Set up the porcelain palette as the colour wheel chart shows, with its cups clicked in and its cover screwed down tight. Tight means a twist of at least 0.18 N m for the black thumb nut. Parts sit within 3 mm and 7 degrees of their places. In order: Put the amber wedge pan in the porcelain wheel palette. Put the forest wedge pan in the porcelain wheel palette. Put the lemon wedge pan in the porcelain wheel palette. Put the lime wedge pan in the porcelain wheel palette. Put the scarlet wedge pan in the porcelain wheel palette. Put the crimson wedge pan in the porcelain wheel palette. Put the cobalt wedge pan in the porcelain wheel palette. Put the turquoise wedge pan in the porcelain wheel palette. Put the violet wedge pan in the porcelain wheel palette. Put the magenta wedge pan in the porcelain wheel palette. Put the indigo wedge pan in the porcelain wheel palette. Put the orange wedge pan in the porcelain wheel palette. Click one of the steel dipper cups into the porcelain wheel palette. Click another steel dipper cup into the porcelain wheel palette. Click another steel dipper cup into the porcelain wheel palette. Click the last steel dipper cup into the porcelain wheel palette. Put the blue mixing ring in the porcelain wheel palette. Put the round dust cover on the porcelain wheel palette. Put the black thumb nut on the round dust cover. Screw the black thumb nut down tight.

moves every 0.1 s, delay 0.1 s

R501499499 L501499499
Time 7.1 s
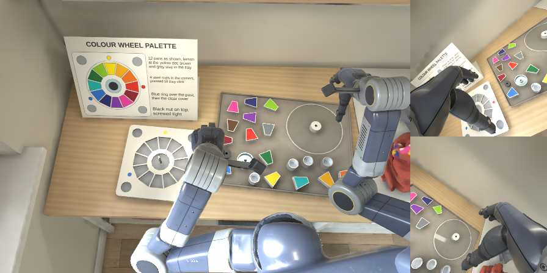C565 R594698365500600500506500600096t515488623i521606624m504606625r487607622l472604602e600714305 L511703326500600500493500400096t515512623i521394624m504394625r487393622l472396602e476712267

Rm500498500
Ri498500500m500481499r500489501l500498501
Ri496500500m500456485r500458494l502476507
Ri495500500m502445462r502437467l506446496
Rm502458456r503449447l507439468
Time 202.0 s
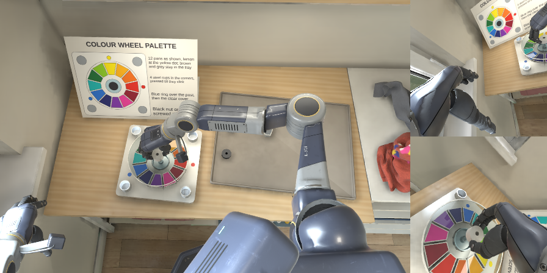C565 R466754347500600500401500490027t515525624i523566625m506566625r490543556l478542551e568689346 L411703281500600500532500405096t515512623i521394624m504394625r487393622l472396602e402713214

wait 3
R502499499
R503499500
R502499500
hold
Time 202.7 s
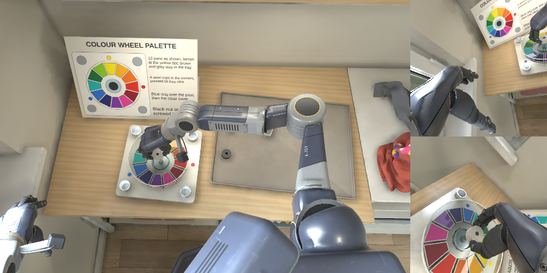C565 R466754347500600500401500490027t515525624i523566625m506566625r490543556l478542551e568689346 L411703281500600500532500405096t515512623i521394624m504394625r487393622l472396602e402713214

hold
R502499499
R502500499499500501500
R502502499
R502505500
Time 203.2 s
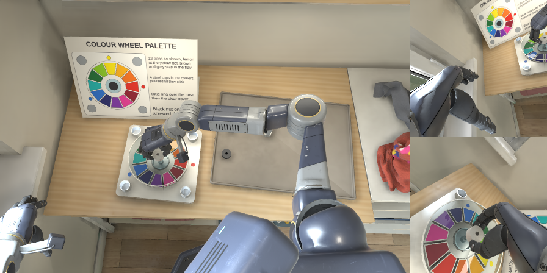C565 R467754347500600499401499490027t515525624i523566625m506566625r490543556l478542551e569689346 L411703281500600500532500405096t515512623i521394624m504394625r487393622l472396602e402713214

R502511500500500501500
R501515499
R501514499
R501511499e498505499
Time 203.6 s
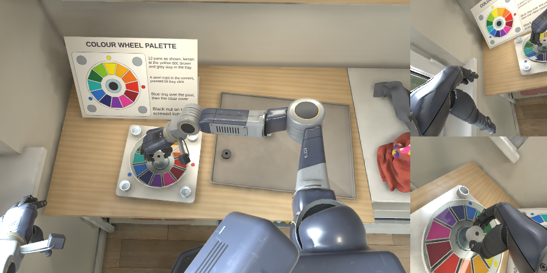C565 R467760347499600499401499490027t515525624i523566625m506566625r490543556l478542551e569694345 L411703281500600500532500405096t515512623i521394624m504394625r487393622l472396602e402713214

R501508499e498501500
R501504499e498502500
R501501500
hold
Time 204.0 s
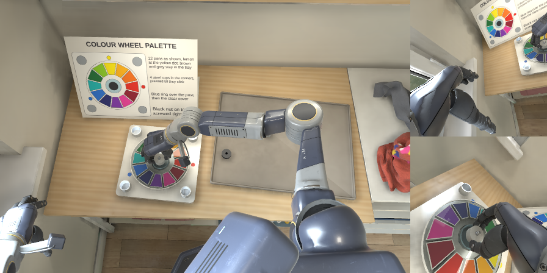C565 R467763347499600499401499490027t515525624i523566625m506566625r490543556l478542551e568695345 L411703281500600500532500405096t515512623i521394624m504394625r487393622l472396602e401713214

Rt503521494i499488496
hold
R501500499t502516496i499491497m500493497
Rt501506499i499497499m500498499
Rt500499500i499501500m500501500
Rt500498500i499502500m500502500
R501501499t500497500i500503500m500503500
Rt500496500i500504500m500504500
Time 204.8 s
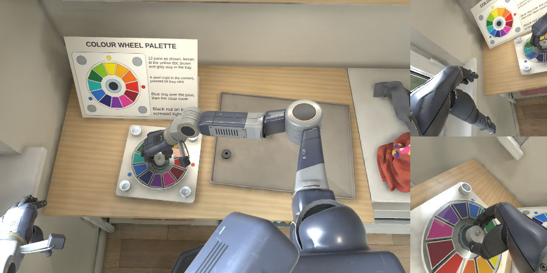C565 R467763347499600499401499490032t515522624i523569625m506569625r490543556l478542551e568695345 L411703281500600500532500405096t515512623i521394624m504394625r487393622l472396602e401713214

R501498499t500493500i500508500m500509500r500498503l501498502
R501491500t500496500i500507500m500507500l501497503
R502484500r500498507l500498506
R502477499r500500504
